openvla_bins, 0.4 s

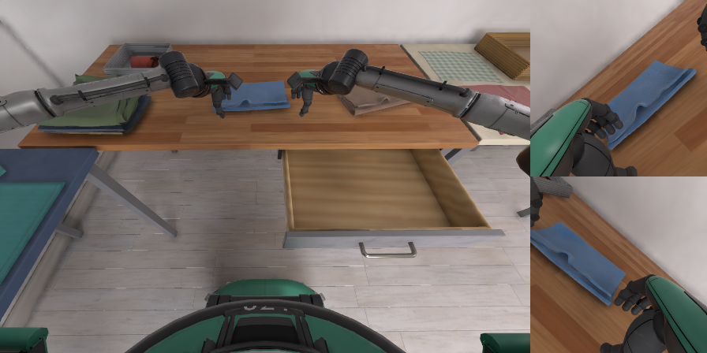R 104 -226 598, -11 38 92, -23 -91 34, 55, tips 15 12 124, 21 81 126, 4 82 126, -13 83 122, -27 84 109. L -124 -218 589, 7 36 93, -12 93 -36, 54, tips 15 -12 125, 21 -81 125, 4 -81 125, -13 -82 122, -27 -84 109. Base. Head 0 49. Camera 1267, 0 -55 -84

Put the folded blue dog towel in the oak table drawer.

128 128 128 128 128 128 146 128 128 128 128 128 128 128 128 128 128 128 128 128 128 128 128 128 128 128 128 128 144 128 128 128 128 128 128 128 128 128 128 128 128 128 128 128 150 166 128 128 128
